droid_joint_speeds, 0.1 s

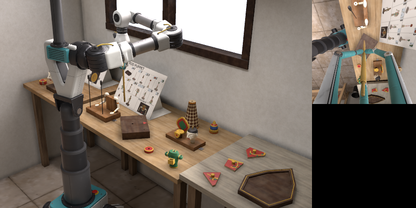R joints 104 41 -86 117 -75 97 -52, 377 -83 380, 0 1 -100, 63 -78 -1, 6, tips 0 -9 200, 8 4 199, -8 4 199. Torso joints 398. Base. Camera -1298 -1364 1104, 77 48 -42, 53 -85 0

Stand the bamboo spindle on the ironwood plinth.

[-0.14, 0.72, 0.01, 0.42, -0.12, 0.02, -0.31, 1.00, 0.000, 0.000, 0.000, 0.000, 0.000, 0.000, 0.000, 0.000, 0.000, 0.000, 0.000, 0.000, 0.00]
